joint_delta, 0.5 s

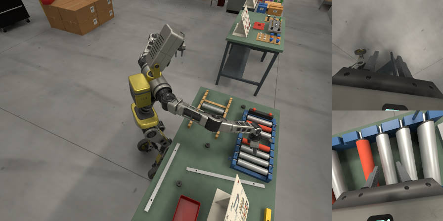R joints 95 61 -119 51 -86 55 41, 526 -613 80, 25 -27 -93, -74 -67 0, 47. L joints 109 59 -122 58 -75 82 71, 496 519 155, 1 3 -100, 97 -24 0, 50. Torso joints 418. Base. Camera -294 -943 1155, 28 61 -74, 92 -39 2

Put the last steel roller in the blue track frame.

R536511504515486535499499 L537485493758434452531500
